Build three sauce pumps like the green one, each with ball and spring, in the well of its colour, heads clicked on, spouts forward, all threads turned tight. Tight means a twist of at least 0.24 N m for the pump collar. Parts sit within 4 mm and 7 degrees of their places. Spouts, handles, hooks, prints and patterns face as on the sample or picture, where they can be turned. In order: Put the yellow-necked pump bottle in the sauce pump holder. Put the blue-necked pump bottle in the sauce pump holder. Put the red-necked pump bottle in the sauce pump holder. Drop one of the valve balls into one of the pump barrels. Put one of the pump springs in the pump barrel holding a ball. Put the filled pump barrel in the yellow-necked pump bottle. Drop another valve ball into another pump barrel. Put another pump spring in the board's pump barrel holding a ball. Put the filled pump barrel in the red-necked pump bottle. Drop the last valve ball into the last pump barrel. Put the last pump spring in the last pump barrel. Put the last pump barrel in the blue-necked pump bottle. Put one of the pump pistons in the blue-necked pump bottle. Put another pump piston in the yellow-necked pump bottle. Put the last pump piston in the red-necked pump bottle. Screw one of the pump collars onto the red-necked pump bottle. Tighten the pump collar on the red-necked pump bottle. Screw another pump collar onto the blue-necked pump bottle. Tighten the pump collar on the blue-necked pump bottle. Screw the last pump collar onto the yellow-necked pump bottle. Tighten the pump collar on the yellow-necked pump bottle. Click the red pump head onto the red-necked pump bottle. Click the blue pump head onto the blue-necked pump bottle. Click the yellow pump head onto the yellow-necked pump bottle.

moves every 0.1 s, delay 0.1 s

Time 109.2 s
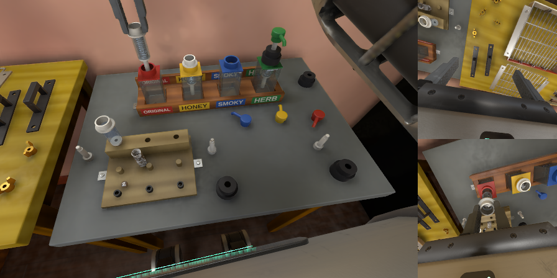C556 R464551350500600500599500515026e523508311 L391529305500600500402500480110e385486234 E489556

R500507500
hold
hold
hold
R500501499
R500503499
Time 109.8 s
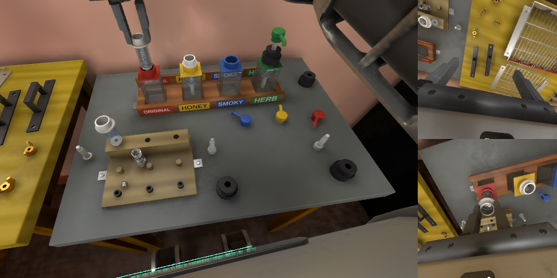C556 R464555350500600500599500515026e524509311 L391529305500600500402500480110e385486234 E489556

R500505500
R500505500
R500505500
R500505500
R500505500
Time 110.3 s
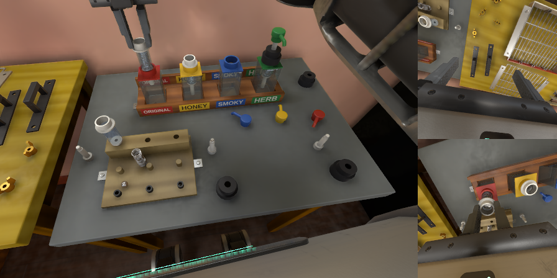C556 R464558350500600500599500515026e525511312 L391529305500600500402500480110e385486234 E489556

R500505500
R500506500
R500506500
R500504500
hold
